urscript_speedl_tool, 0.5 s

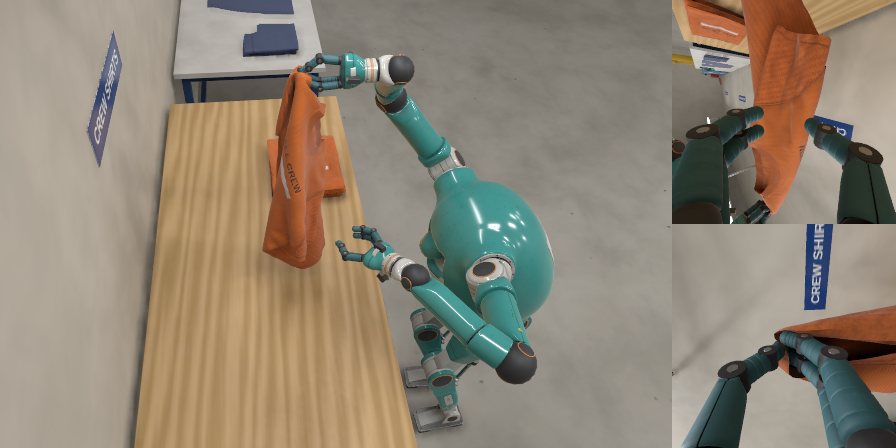R -54 779 1262, -100 1 -8, 1 100 2, 0, tips 0 -4 145, 12 4 147, -12 5 148. L 70 1172 1080, -67 19 72, -73 -1 -68, 45, tips 0 32 145, 12 -30 147, -12 -30 147. Base. Camera 2375, 2 72 70, 100 -3 0

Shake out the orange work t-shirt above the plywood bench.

speedl(in_tool([0.053, 0.004, 0.033, 0.06, 0.29, 0.02]), a=5) # right
rq_move(255) # right
set_thumb([0.000, 0.000, 0.000]) # right
set_index([0.000, 0.000, 0.000]) # right
set_middle([0.000, 0.000, 0.000]) # right
speedl(in_tool([-0.019, -0.052, 0.085, -0.18, 0.02, -0.05]), a=5) # left
rq_move(164) # left
set_thumb([0.000, 0.000, 0.000]) # left
set_index([0.000, 0.000, 0.000]) # left
set_middle([0.000, 0.000, 0.000]) # left
set_base([0.000, 0.000, 0.000])
